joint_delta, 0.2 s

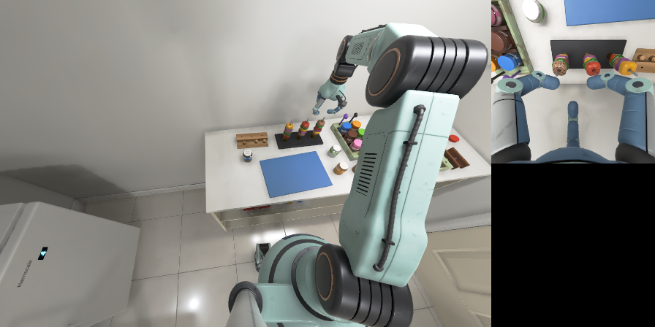R joints 12 43 69 1 64 -80, 608 -126 204, 0 0 -100, 37 93 0, 45, tips 0 -31 132, 27 15 133, -26 15 132. Torso joints 317. Base. Camera 35 211 731, 49 0 -87, 1 -100 0

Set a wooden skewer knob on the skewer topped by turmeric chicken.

R500500500500500500507t500494506i505503506m495503506
